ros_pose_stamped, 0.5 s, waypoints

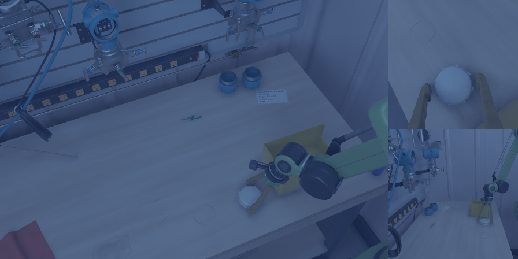R 460 312 23, 16 34 -93, 91 -41 0, 96. Camera -78 700 1258, 57 -21 -80, -38 -93 -3
pose: {position: {x: 0.4599, y: 0.3118, z: 0.0228}, orientation: {x: -0.824, y: -0.533, z: -0.161, w: 0.103}}
gripper: {position: 0.0960}

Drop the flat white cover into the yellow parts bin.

pose: {position: {x: 0.4602, y: 0.3126, z: 0.0224}, orientation: {x: -0.827, y: -0.529, z: -0.161, w: 0.103}}
gripper: {position: 0.0700}
